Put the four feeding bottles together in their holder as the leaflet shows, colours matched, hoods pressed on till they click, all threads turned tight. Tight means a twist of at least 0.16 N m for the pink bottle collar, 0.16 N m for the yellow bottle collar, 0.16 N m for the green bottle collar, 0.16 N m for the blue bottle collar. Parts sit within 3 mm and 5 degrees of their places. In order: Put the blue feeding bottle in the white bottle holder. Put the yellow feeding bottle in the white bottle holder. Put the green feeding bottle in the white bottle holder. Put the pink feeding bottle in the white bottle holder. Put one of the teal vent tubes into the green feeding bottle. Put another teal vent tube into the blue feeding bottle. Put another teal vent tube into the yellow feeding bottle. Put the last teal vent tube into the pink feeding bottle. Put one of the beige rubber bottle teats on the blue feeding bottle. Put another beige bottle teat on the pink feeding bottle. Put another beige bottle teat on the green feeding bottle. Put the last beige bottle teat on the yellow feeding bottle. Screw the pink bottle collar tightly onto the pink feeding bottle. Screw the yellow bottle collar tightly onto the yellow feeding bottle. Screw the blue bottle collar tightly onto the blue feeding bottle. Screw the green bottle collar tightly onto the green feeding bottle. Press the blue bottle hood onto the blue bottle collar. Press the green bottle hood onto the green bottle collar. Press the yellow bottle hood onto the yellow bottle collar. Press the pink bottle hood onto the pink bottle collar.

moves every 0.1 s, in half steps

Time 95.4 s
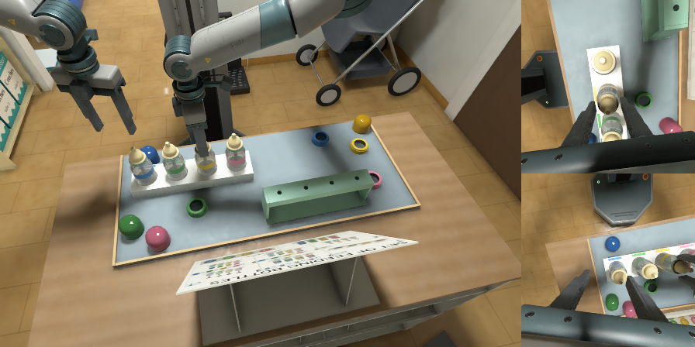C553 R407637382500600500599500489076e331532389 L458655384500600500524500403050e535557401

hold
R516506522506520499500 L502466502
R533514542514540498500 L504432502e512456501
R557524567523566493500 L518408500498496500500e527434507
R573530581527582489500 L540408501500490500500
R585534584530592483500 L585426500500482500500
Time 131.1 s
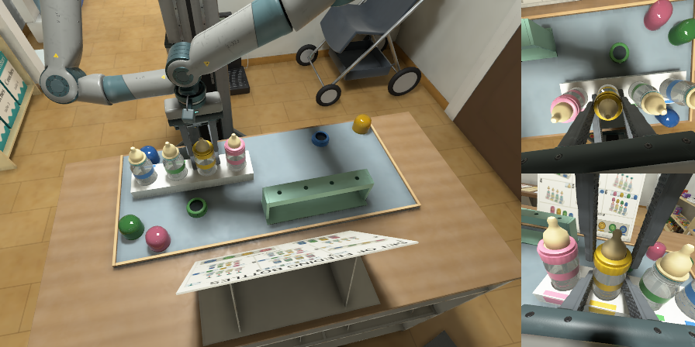C553 R459674382525553419404500471057e358636427 L458659384500600499401500485056e531550399

L500500504502638498500
L500500504502638498500
L500500502502638500500e491484495
L500498504500638500500
L500498504500632500500
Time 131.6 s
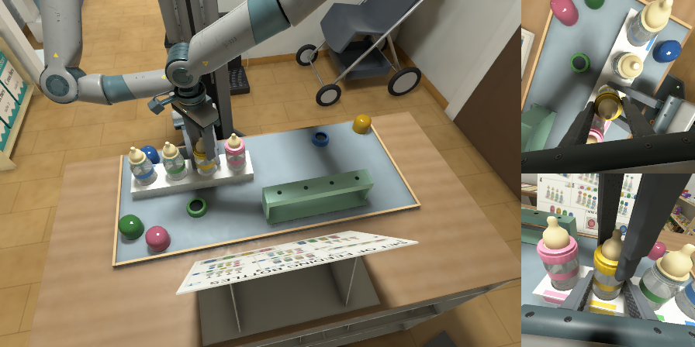C553 R459674382525553419404500471057e358636427 L458659384500600499435500576056e529547399

L500498504500594500500
hold
L502498502502516500500
hold
hold
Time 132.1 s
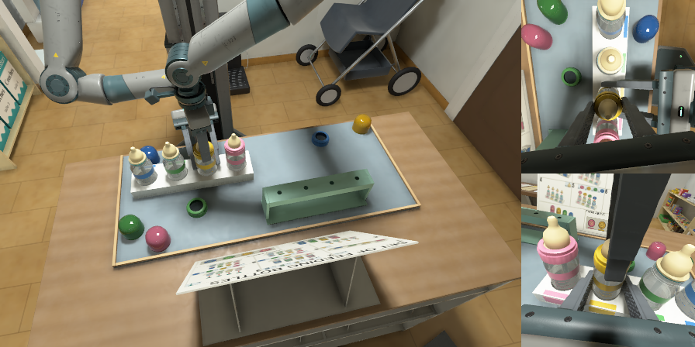C553 R459674382525553419404500470057e358636427 L458660384500600500463500593056e528546398

hold
L500498504500498500511
hold
hold
hold
L500498500500492500500
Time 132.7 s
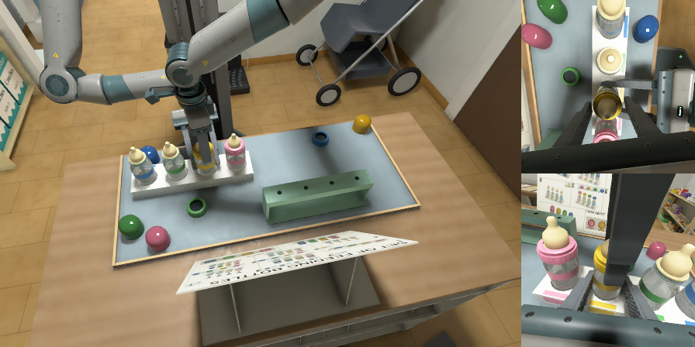C553 R459674382525553419404500471057e358636427 L458660384500600500462500592067e528546398

L500498500500458500500
L500498502500416500500e502508500
L500498502500384500500
L502498502500372500500
L500500502500370500500e510518503
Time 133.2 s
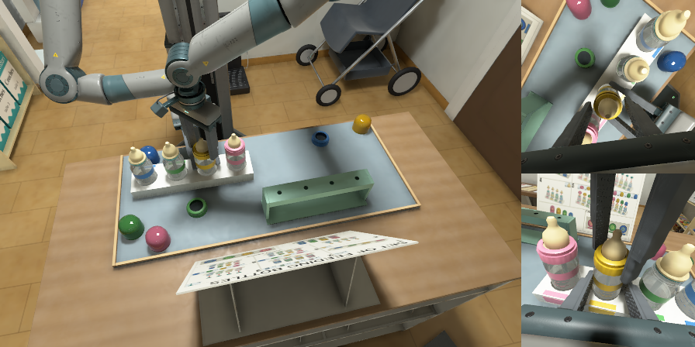C553 R459674382525553419404500471057e358635427 L458659384500600500412500548067e529548399

L500498502500370500500
L500498502500370500500
L500498502500370500500e508516503
L500498502500370500500
L500498502500370498500
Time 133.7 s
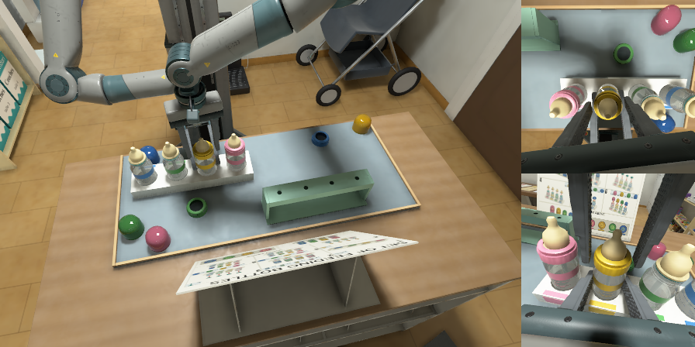C553 R459674382525553419404500471057e358636427 L458659384500600500410500456067e531551399

L500498502500370498500
L500498502498370500500e504518502
L500500502498370500500
L500500504500370500500
L500498504500370500500
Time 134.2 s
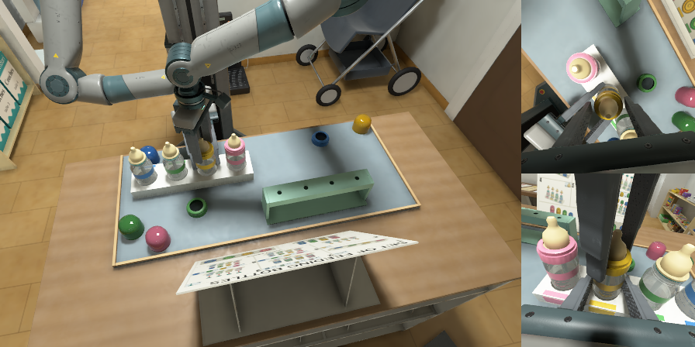C553 R459674382525553419404500471057e358636426 L458659384500600500485500401067e533556400

L500498502500370500500e507520505
L500498502500370500500
L500498502500370500500
L500498502500370500500
L500498502500370500500e509526507
